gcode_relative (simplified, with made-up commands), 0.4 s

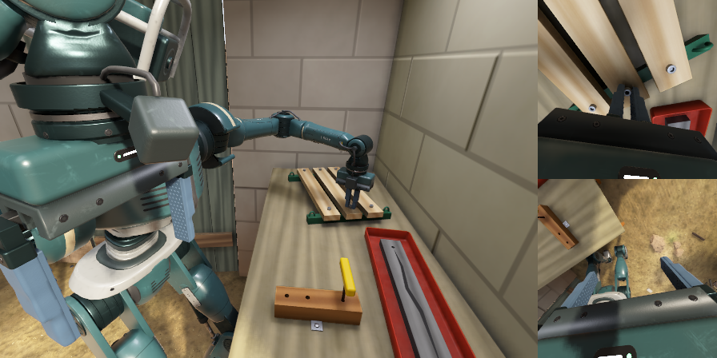R 320 -252 1161, 0 0 -100, 0 -100 0, 110. L 436 453 884, 0 1 -100, 98 -20 -1, 12. Base. Camera 496 -360 1322, -38 83 -41, 91 42 0

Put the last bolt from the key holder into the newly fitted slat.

T2 G91 G1 X-0.1 Y0.9 Z-0.2 A-0.5 B0.6 C-49.8 S0.0
